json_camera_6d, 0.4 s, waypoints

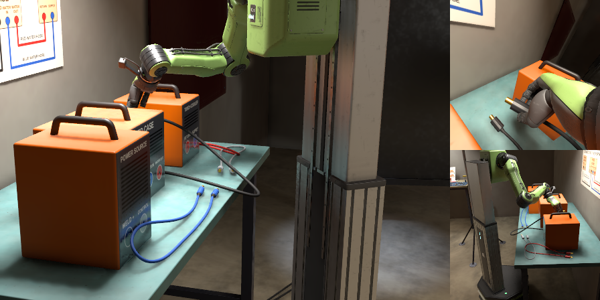R -278 -107 1905, -35 89 29, -8 -33 94, 20, tips 15 28 124, 23 64 126, 5 63 125, -10 43 55. Base. Camera 588, 1 -96 -27
{"arm": {"position": [-0.278, -0.107, 1.905], "rotation": [-0.935, -0.301, -0.187, -0.081, -0.334, 0.939], "gripper": 0.020, "thumb": [0.015, 0.028, 0.124], "index": [0.023, 0.064, 0.126], "middle": [0.005, 0.063, 0.125], "ring": [-0.010, 0.043, 0.055]}, "base": [0.000, 0.000, 0.000]}

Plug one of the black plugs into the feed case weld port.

{"arm": {"position": [-0.278, -0.107, 1.904], "rotation": [-0.936, -0.298, -0.187, -0.081, -0.334, 0.939], "gripper": 0.005, "thumb": [0.018, 0.065, 0.108], "index": [0.020, 0.043, 0.118], "middle": [0.005, 0.046, 0.117], "ring": [-0.010, 0.043, 0.055]}, "base": [-0.039, -0.001, 0.048]}
